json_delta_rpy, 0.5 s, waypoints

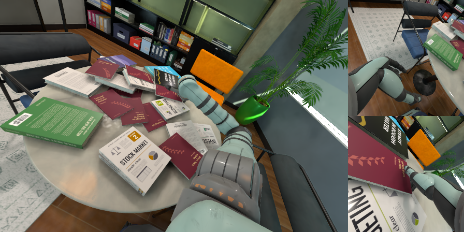R 357 -626 753, 0 -4 -100, 5 -100 4, 0, tips 54 80 66, 19 67 88, 4 70 93. L 481 91 832, -39 -74 -55, -86 8 50, 41, tips 13 -3 104, 13 -76 105, 5 -36 62. Base. Head -61 33. Camera 241 -79 1151, 15 -74 -66, -81 -48 35

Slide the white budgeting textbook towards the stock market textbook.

{"right": {"position": {"x": -2.4, "y": 19.8, "z": 0.6}, "rotation": {"roll": 0.0, "pitch": 0.1, "yaw": 0.0}, "thumb": {"thumb_x": -0.1, "thumb_y": 0.1, "thumb_z": -0.1}, "index": {"index_x": 0.0, "index_y": 0.0, "index_z": 1.0}, "middle": {"middle_x": 0.0, "middle_y": -0.1, "middle_z": 0.0}}, "left": {"position": {"x": 0.0, "y": 0.1, "z": 0.0}, "rotation": {"roll": -0.1, "pitch": 0.0, "yaw": 0.0}, "thumb": {"thumb_x": 0.0, "thumb_y": 0.0, "thumb_z": -0.2}, "index": {"index_x": 0.5, "index_y": -0.8, "index_z": 0.3}, "middle": {"middle_x": 0.0, "middle_y": 0.0, "middle_z": 0.8}}, "base": {"forward": -0.1, "left": 0.1, "turn_left": 0.0}, "head": {"pan": 0.1, "tilt": 0.0}}
